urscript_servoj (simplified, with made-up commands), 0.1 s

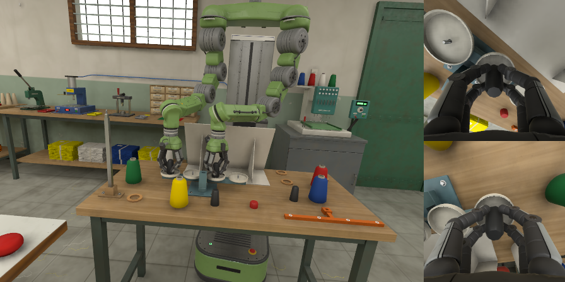R joints 14 -24 59 50 148 102 -133, 428 -284 78, 0 0 -100, -4 -100 0, 14, tips 19 -15 147, 18 15 147, -18 15 147, -18 -14 147. L joints -42 9 11 72 143 113 138, 400 -86 81, 0 0 -100, -69 72 0, 11, tips 19 13 147, 18 -14 147, -18 -14 147, -18 13 147. Torso joints 840. Base. Camera 1307 55 452, -95 -17 -25, -19 98 6
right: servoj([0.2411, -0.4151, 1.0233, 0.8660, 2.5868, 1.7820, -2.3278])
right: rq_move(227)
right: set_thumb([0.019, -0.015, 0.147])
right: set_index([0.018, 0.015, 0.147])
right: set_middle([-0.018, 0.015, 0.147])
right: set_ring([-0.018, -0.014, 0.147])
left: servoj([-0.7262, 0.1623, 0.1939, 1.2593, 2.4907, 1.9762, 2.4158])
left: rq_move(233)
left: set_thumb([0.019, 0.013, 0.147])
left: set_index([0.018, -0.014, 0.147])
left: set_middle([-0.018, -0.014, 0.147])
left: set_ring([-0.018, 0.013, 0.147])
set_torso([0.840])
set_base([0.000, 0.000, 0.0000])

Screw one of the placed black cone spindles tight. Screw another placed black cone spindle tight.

right: servoj([0.2381, -0.4010, 0.9734, 0.9189, 2.5732, 1.8010, -1.8597])
right: rq_move(255)
right: set_thumb([0.019, 0.001, 0.141])
right: set_index([0.018, -0.002, 0.139])
right: set_middle([-0.018, -0.005, 0.138])
right: set_ring([-0.018, 0.003, 0.139])
left: servoj([-0.7260, 0.1452, 0.2242, 1.2433, 2.4969, 1.9666, 1.9373])
left: rq_move(255)
left: set_thumb([0.019, -0.003, 0.139])
left: set_index([0.018, 0.010, 0.135])
left: set_middle([-0.018, 0.009, 0.135])
left: set_ring([-0.018, -0.010, 0.135])
set_base([0.000, 0.000, 0.0002])
